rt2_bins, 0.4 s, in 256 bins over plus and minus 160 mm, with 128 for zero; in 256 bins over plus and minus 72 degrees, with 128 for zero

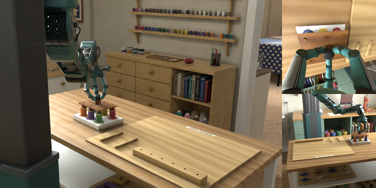R 629 210 967, -3 -22 -97, -79 -59 16, 26, tips 0 -22 151, 18 10 151, -18 10 151. Base. Camera -633 -582 1404, 88 40 -27, 42 -91 2

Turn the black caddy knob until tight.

0 128 129 128 128 128 165 205 128 121 130 136 132 131 119 134 132 128 128 128
